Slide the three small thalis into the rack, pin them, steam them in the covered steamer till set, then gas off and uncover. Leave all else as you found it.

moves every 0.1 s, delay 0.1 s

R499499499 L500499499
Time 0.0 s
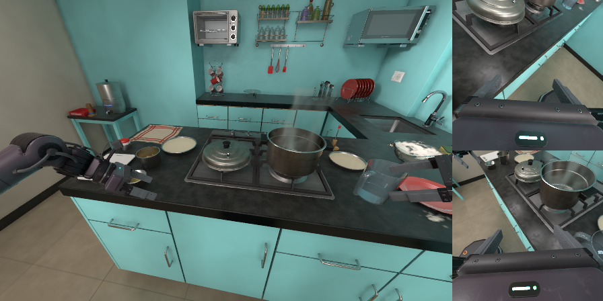C531 R603575328441562551563495578110e627546216 L438603352571566525548481414110e376564260 E498531

R499498499 L500498499
R500494498e500495502 L499494499e501494502
R500488498e500488501 L499487499e501487502
R499482498e501484503 L499482498e501484502
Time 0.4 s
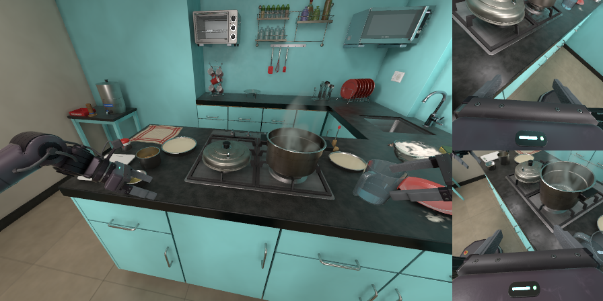C531 R603574328441562551563496578110e627546216 L438602352571566525548481414110e376563260 E498531

R499477498e501481503 L500478498e501481502
R499476499e501481504 L500477499e501480503
R499477499e501482504 L500477499e501480503
R499479499e501481503 L500479499e501480502
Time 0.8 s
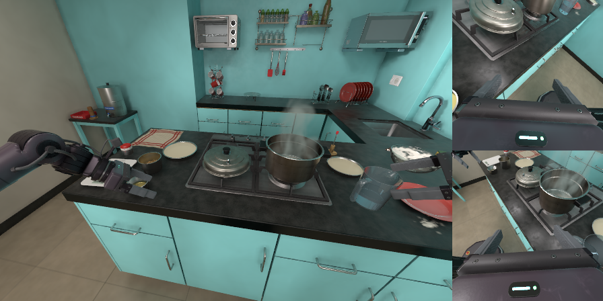C531 R603573328441562551563496578110e628547217 L438601352571566525548481414110e376564260 E498531

R500480499e500480502 L499480499e501479502
R499483498e500482502 L499483499e501483502
R499482498e501484502 L499482499e501484502
R499481499e501483503 L500481499e501482502
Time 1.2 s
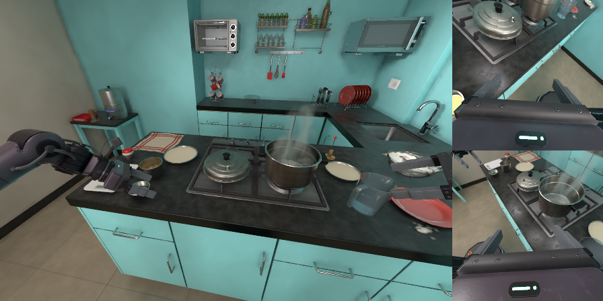C531 R603573327441562551563496578110e627547217 L438601352571566525548481414110e376564260 E498531

R500482499e501482503 L500482498e501482502
R500481499e501481502 L500481498e501481502
R499479498e500481502 L499480499e501480502
R499481498e501483502 L499481499e501482502
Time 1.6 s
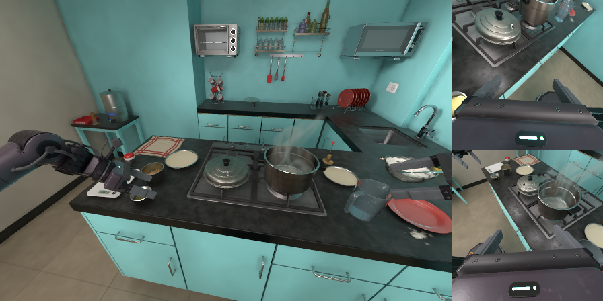C531 R603573328441562551563496578110e627547217 L439601351571566524548481414110e376564260 E498531

R499480498e501482503 L499480498e501482502
R499479499e501480503 L500479499e501480502
R499480499e500481503 L500480499e502480503
R500482498e501483502 L500482499e501482502
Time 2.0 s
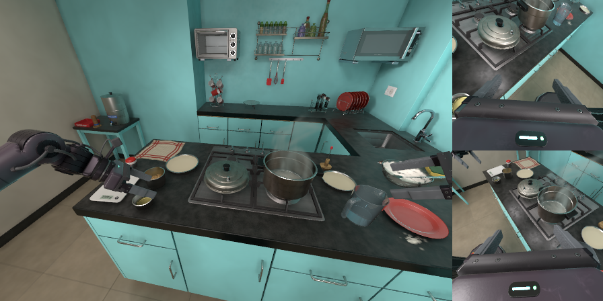C531 R603573328441562551563496578110e628547217 L438601352571566525548481414110e376564260 E498531

R500482498e501482502 L499483498e501482502
R499483499e501480501 L499484498e501481501
R499488499e500484501 L499488499e501484502
R499494498e500493502 L500494499e501492502
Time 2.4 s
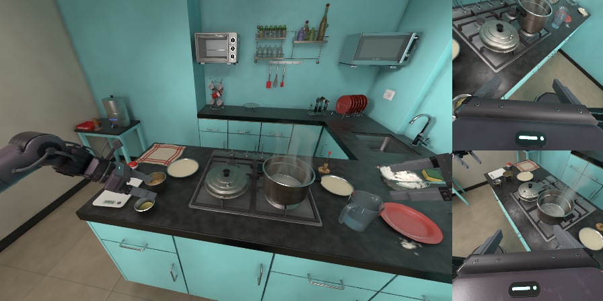C531 R603575328441562551563495578110e627546216 L438603352571566525548481414110e376563260 E498531

hold
hold
hold
E489500
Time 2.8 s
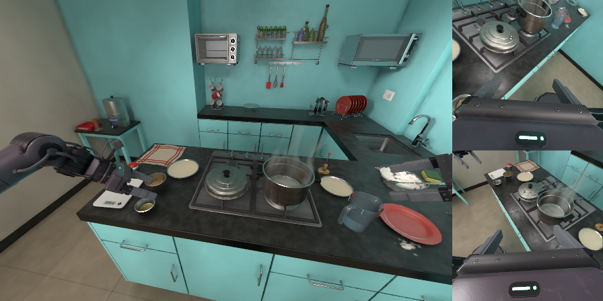C531 R603575327441562551563496578110e627546216 L439603352571566525548481414110e376563260 E498531

E465498
E433497
E401495
E376494
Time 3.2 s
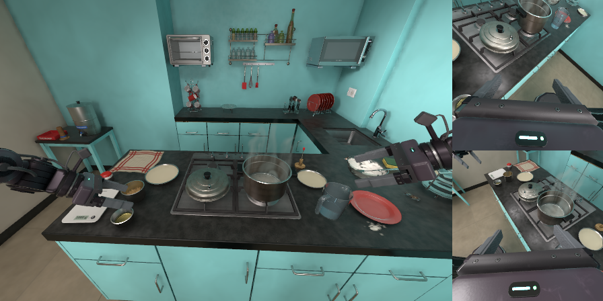C530 R576575349430562536542496591110e626546247 L410603333563566541567481428110e371563229 E484530

E363494
E364494
E379495
E405496
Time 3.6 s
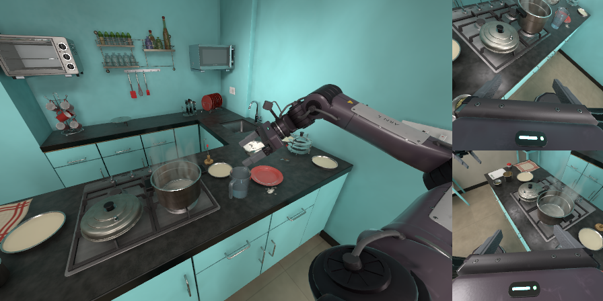C529 R503575371422562496491496600110e597547307 L367603274534566567594481471110e385564164 E454529

E440497
hold
hold
hold
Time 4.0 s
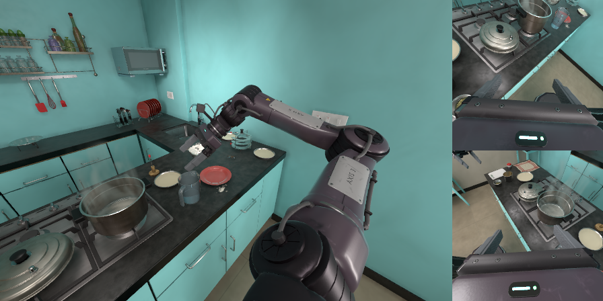C528 R464576366426562476465496594110e572547330 L359604237515566573598481497110e405564136 E439528

hold
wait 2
R493502499500504499497 L499500495499497499497
R483506500499508499493 L496501491497493497491
R474509501499512498500 L493503488496490496500
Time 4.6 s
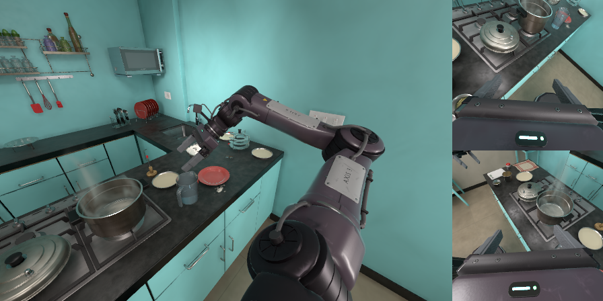C528 R460577366426563478469496595110e570549331 L358604235513567573598480501110e406564134 E438528

R468512502499515497487 L492504485495488495485
R465513502499516496500 L491505483494486494500
R464513502499516496482 L491505483494485494492
R464513503498517497500 L491505484494486494500
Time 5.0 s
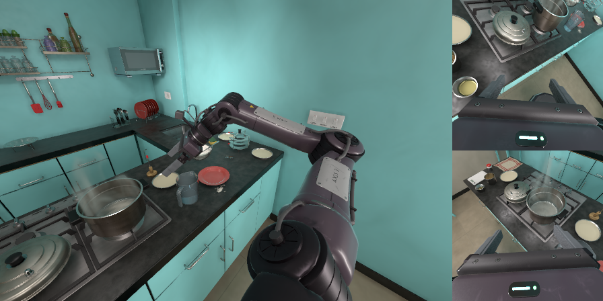C528 R445583368426567493490499600106e561555339 L354606229505572569593472522090e408564132 E438528

R465514503498517497488 L492504484494486494494
R466514503499517496500e455528520 L492504483494485494500
R466513502499517496495 L492504483494486495493
R465512502499517497500 L492505483494486495500
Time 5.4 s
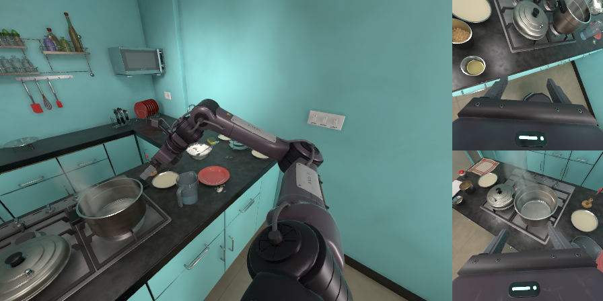C528 R429589369430571510517502599082e543567347 L350609222497578562583467545077e409564131 E438528

R466514502499517496495 L492505482494485494494
R466514502499517496500e449507505 L491504483494485494500
R466513502499517496495e451498502 L492504483494486494494
R466512502499517497500e452494499 L493504483494486494500
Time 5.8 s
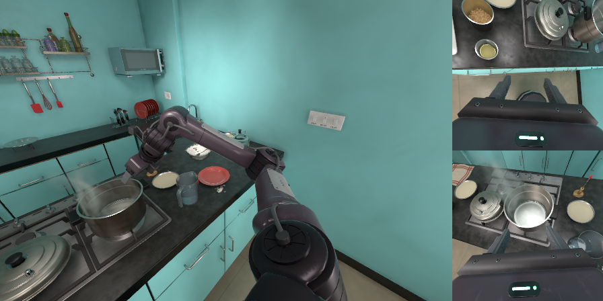C528 R413596371439575525542503591072e521571350 L346611214491584553567466566065e409563131 E438528

R467513502499517497495e450492495 L493504483494486494494e496493506
R467513502499517496500e448489492 L493505483494486494500e495491507
R467513502498517496495e446489487 L493504483494486494494e495490507
R468512502499517497500 L493505483494486494500e494492510
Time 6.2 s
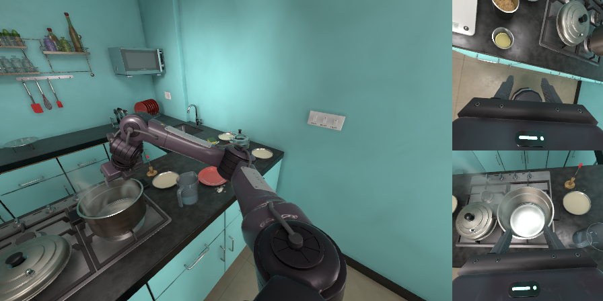C528 R398602372452579538564502577062e499567346 L342614207489590543548467581053e408559133 E438528

R471512502499516497500 L493504483494485494494e494491510
R478510501499512498500 L494503484494485494500e493490512
R486507500499508499500 L494503483493486495494e492490514
R495503501500505499500 L495503484493486495500e492489515
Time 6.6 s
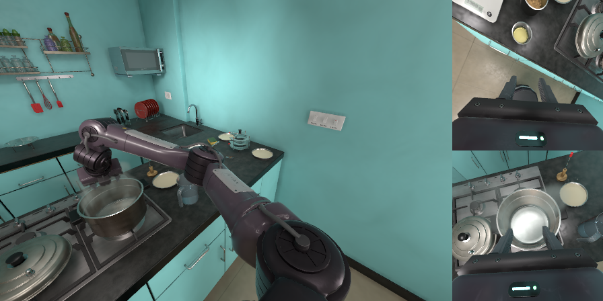C528 R386607373464582545579500562062e483564338 L339616200490594532524471593041e407556136 E438528

R501501501500502500497 L495503484494486494494e492490516
R503500500500500500497 L495504484494486494500e491492518
R503500500500499500497 L495504484494486494494e491489520
L494504485494486494500e492487521
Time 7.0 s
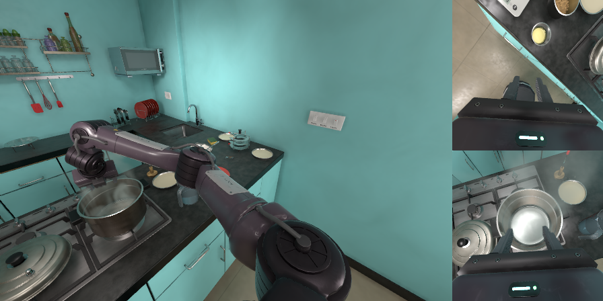C528 R385608373466582546581499559059e481564337 L335618193492597522504478598035e405553140 E438528

L494503486494487495500e492489522
L497502489495490496500e493489521
L499501492497493498500
R502499500 L500499495498496499500
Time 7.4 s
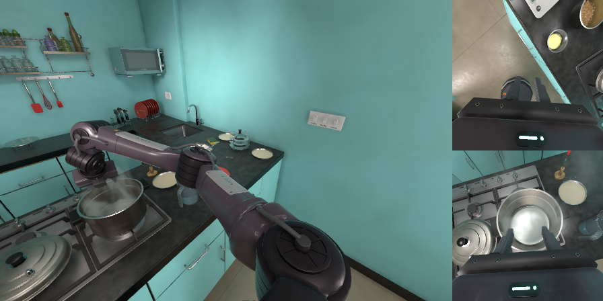C528 R385608373466582546580499560059e482564338 L333620187497599513484487598029e402547147 E438528

L502499498499499499497
hold
hold
hold
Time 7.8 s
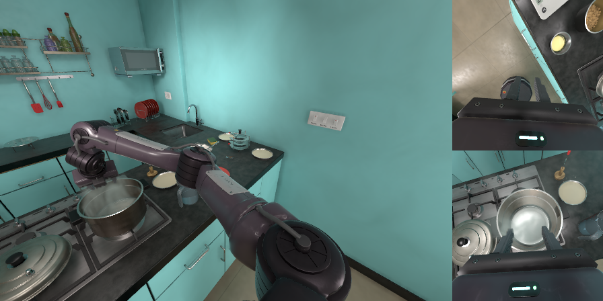C528 R385608373466582546580499560059e482564338 L332620186498599511480489597029e402547149 E438528

hold
hold
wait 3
R503499500 L504499500
L505498500
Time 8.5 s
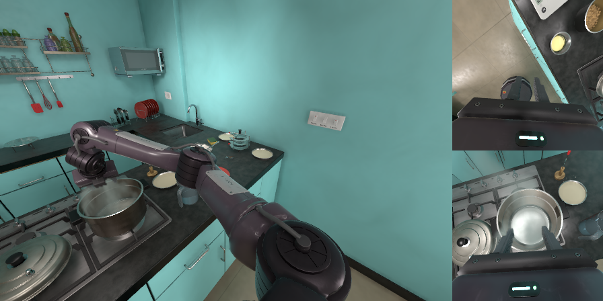C528 R385608373466582546580499560059e482564338 L332620186498599511480489597026e402547148 E438528

R503499500
hold
hold
hold
E511503
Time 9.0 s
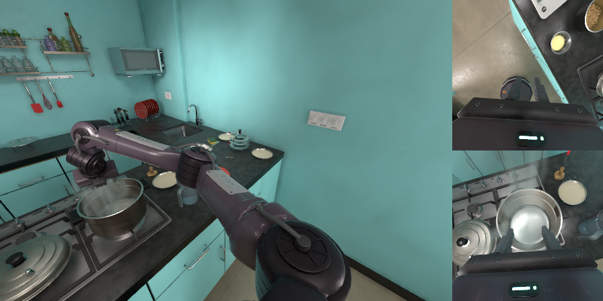C528 R385608373466582546580499560059e482564338 L333619186498599511480489597026e402547148 E438528

E536508
L502499500 E569516
E601523
R502499499 E624528
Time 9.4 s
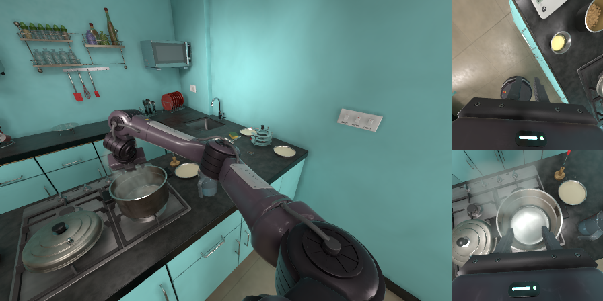C531 R414607392475582552590499544059e503563339 L328618217500599511499489599026e390545167 E449531

E635531
E632530
E615526
E586520
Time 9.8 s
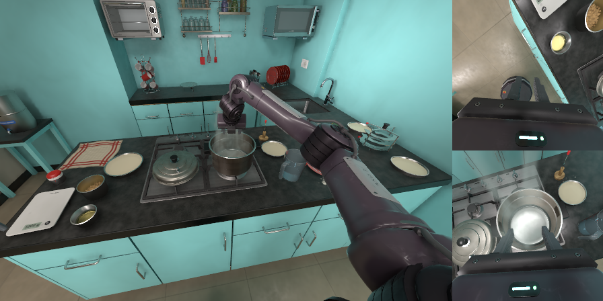C539 R531603410511582556598499482059e571559315 L358615321507599509558489581026e377542244 E485539

E550512
hold
hold
hold
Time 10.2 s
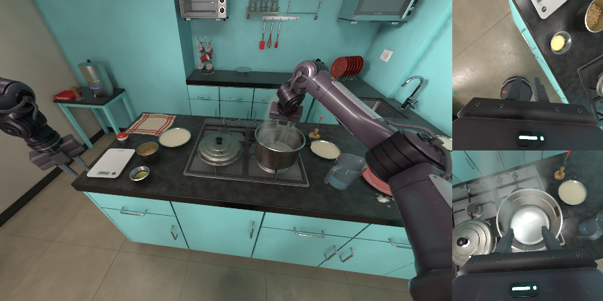C542 R561602402520582554594499466059e585558302 L376614344508599508571489570026e383541265 E495541

hold
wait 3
B501497499
B504491497
B507485494
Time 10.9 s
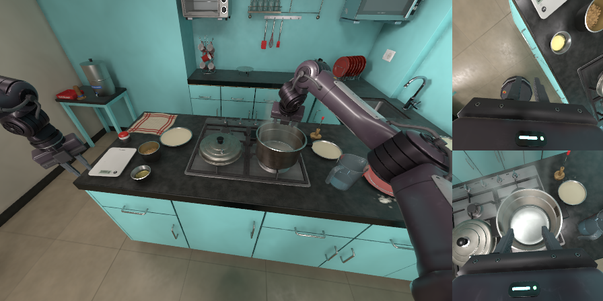C542 R562601402521582554594499465059e587558302 L377614344509599508571488569026e384541267 E495541

B509480492
B510474490
B513469489
B515464487
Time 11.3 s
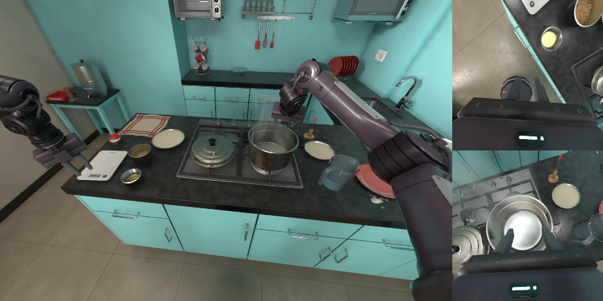C542 R563602402521582554594499465059e589558302 L377614345508599508571489569026e386541267 E495541

B517459485
B518455483
B520452482
B521448480
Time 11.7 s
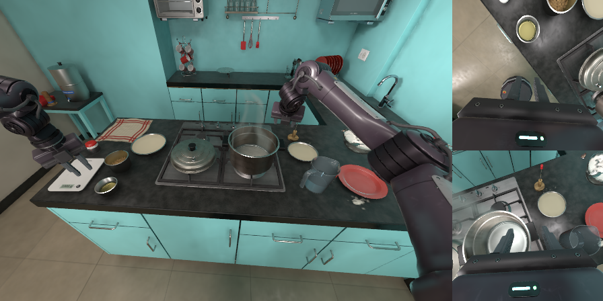C542 R563602402520582554594499465059e590558302 L377614345508599508571489569026e387541268 E495541

B523444479
B524441478
B525438477
B525436476
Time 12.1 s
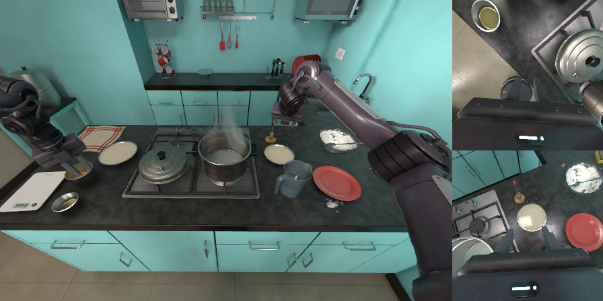C542 R563602402520582554594499465059e591558302 L377614344508599508571489569026e387541269 E495541

B525435475
B526435475
B527434476
B527434476
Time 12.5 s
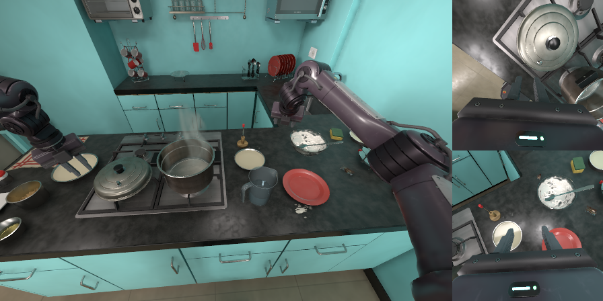C542 R562602402520582554594499465059e590558302 L377613344508599508571489569026e387541268 E495541

B526435475
B526436475
B525437477
B524439478
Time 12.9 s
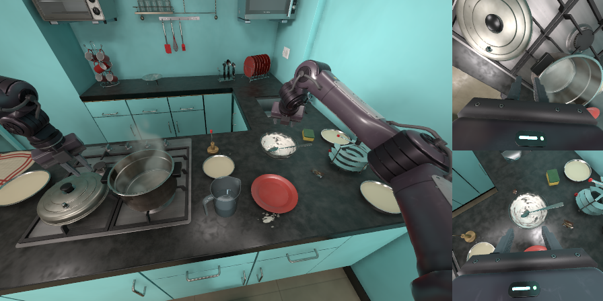C542 R562602402520582554594499465059e586558301 L377614344508599507571489569026e383541265 E495541

B523442478
B523445479
B522448480
B520452482
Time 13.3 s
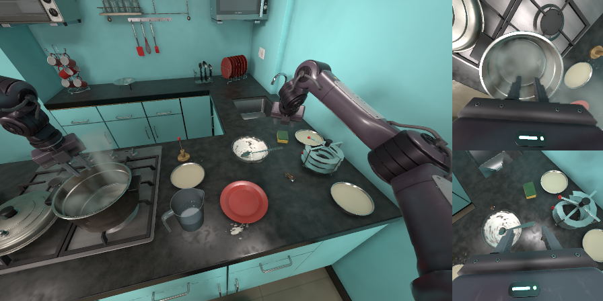C542 R562602402520582554594500465059e589558302 L376613344508599508571489569026e385541268 E495541

B518456484
B516460485
B514465487
B512471489
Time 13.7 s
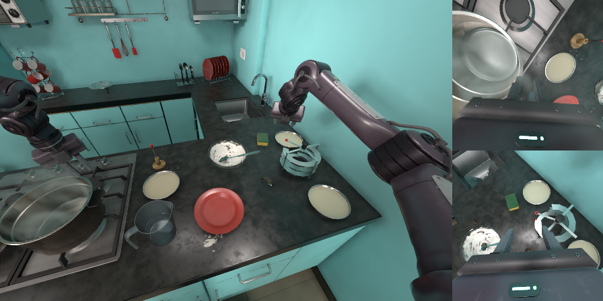C542 R562602401520582554594500465059e585558301 L376613344508599507571489569026e382541265 E495541

B510476491
B508481493
B506486495
B503492497
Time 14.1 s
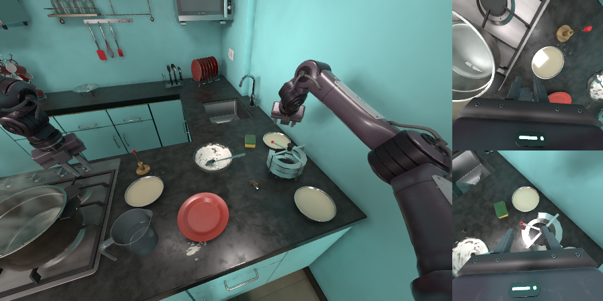C542 R562602402520582554594500465059e585558301 L376613344508599508571489569026e382541265 E495541

hold
hold
hold
hold
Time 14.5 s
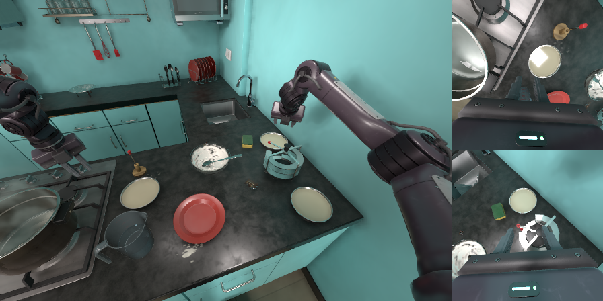C542 R562602402520582554594499465059e586558301 L377613344508599508571489569026e382541265 E495541

hold
hold
hold
hold
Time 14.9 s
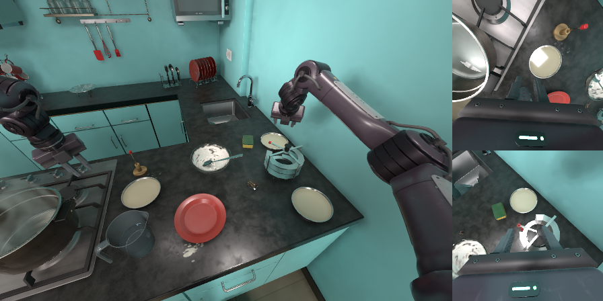C542 R562602402520582554594499465059e585558301 L377614344508599508571489569026e383541266 E495541

hold
hold
R505507498500501500500
R510516499
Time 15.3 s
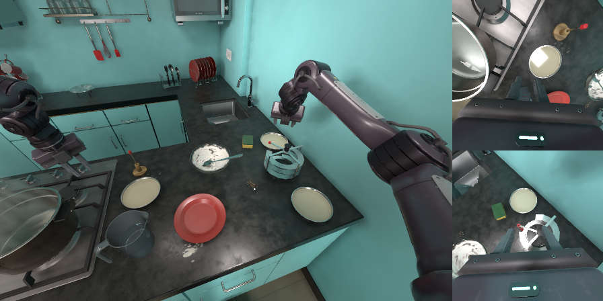C542 R562602402520582554594500465059e586559301 L377614344508599508571489569026e383541266 E495541

R516525499500502500500
R519530499500503501500
R520533499500503501500
R518531499501503500500
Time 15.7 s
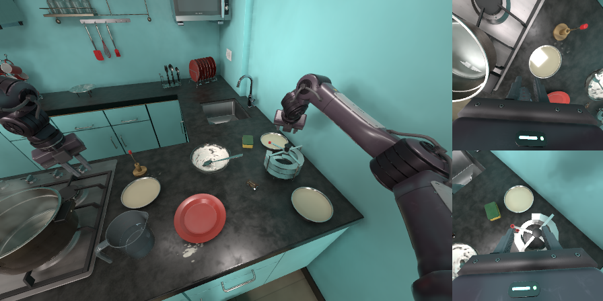C542 R569614402522582552592500462059e590564299 L377614344508599508571489569026e383541266 E495541

R515524499501503500500
R510516499
R505508498
hold
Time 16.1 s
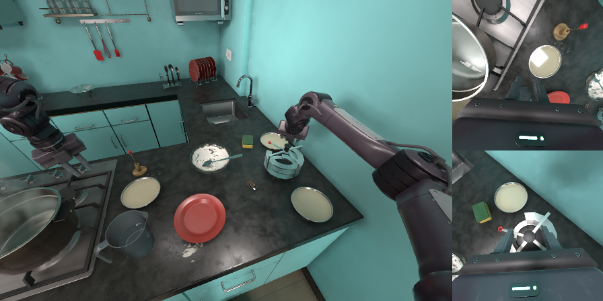C542 R575624402524582552591500459059e591568297 L377614344508599508571489569026e383541266 E495541

hold
hold
hold
R501506499
R501513498
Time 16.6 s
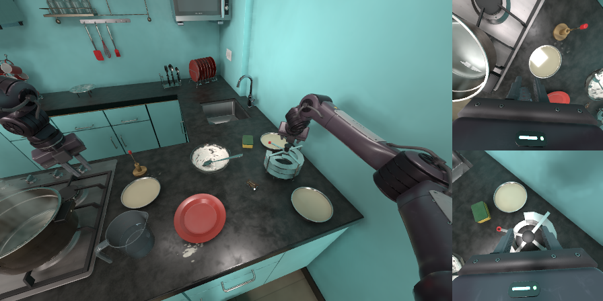C542 R575624402524582552591500459059e592568297 L377614344508599508571489569026e383541266 E495541

R500518498
R500519498
R500517498
R500513498
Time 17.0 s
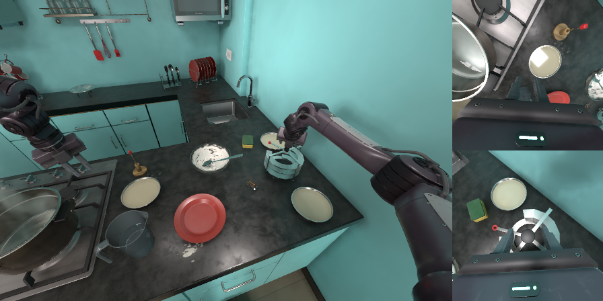C542 R575633402524582552591500459059e591571297 L377614344508599508571489569026e383541266 E495541

R500506498500501500500
hold
hold
R501499499500500500460
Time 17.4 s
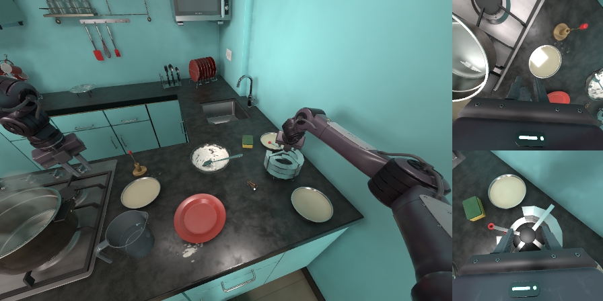C542 R574635402524582552591500458059e591572297 L377614344508599508571489569026e383541266 E495541

R501499499500500500460
R500499498500499500460
hold
hold
R501500499500501500460
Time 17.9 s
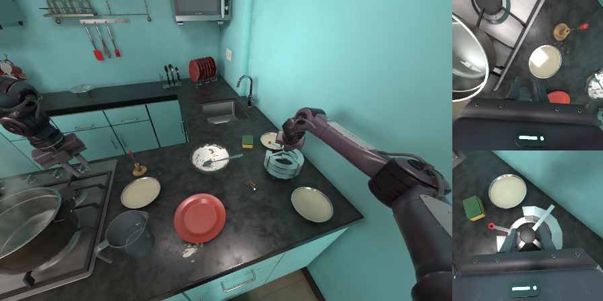C542 R574635402524582552591499459036e591572297 L377614344508599508571489569026e383541266 E495541

R501500499500501500469
R501500499500500500500
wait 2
R501498499
R501492499
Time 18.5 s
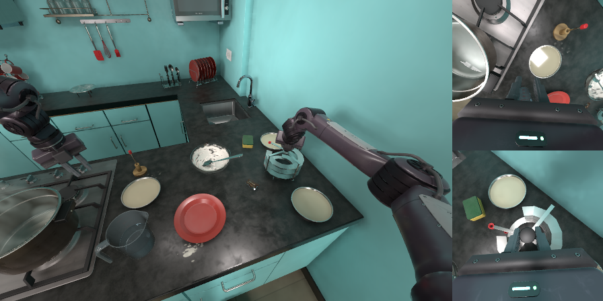C542 R574635402524582552591500458031e591572297 L377614344508599508571489569026e383541266 E495541

R500484498
R498473496501498500500
R494468491501496500500
R487475482500491500500
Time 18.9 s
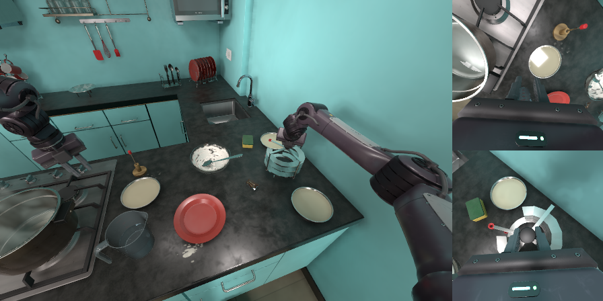C542 R574629401523582552591500460031e592570296 L377614344508599507571489569026e382541265 E495541

R480487475500486500500
R477496471500483500500
R476500471500483500500 L502501499
R476501471500483500500 L503506499
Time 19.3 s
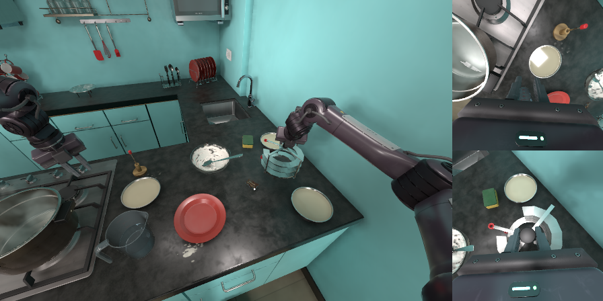C542 R565623391511582556598500481031e602569290 L377614344508599508571489569026e383541266 E495541

R476500471500483500500 L504513500
R476500471500483500500 L505523500
R476500471500483500500 L507531501500501500500e503510507
R476500470500483500500 L509538502e504513509
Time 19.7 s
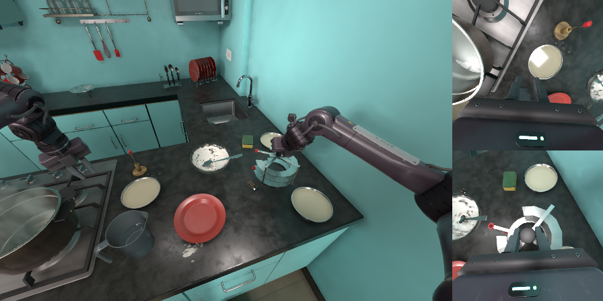C542 R554624379496582558600500507031e609570283 L378622345508599507571489569026e382544267 E495541

R476500470500483500500 L511544503501501500500e504517509
R476500470499483500500 L511547503
R476500471500483500500 L511545502
R477499471500483501500 L509538502500501500500
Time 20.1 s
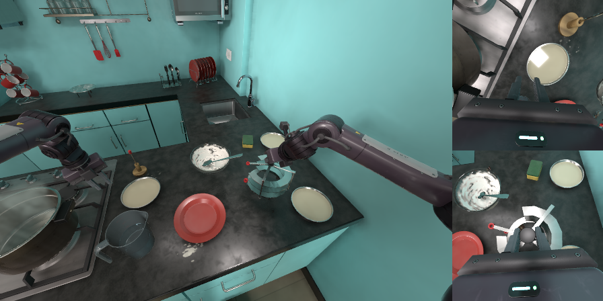C542 R544624367483582554595500530031e612570280 L382639347509599508572489568026e383550269 E495541

R477500469500483500500 L508531501
R477499470500483500500 L506522501
R477499470500483500500 L504515500
R480499473500485500500 L502506499501500500500
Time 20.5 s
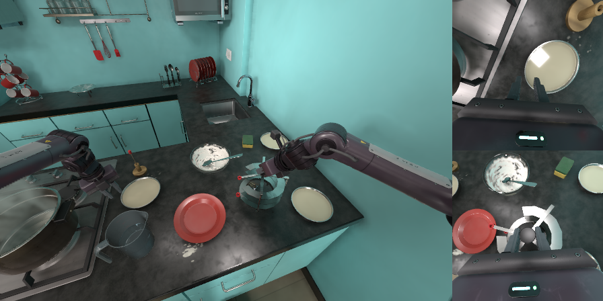C542 R532625353467582547582500557031e615571276 L386654348509599507573489567026e386557273 E495541

R483500476500488500500
R487499482500491500500
R492499488500493500500 L501499499
R496499493
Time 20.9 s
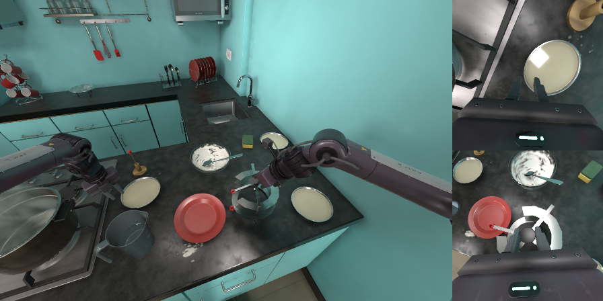C542 R525625345460582541572500569031e615571276 L386656348509599508573488567026e386557273 E495541

hold
hold
hold
R501504499e500498501 L500505498
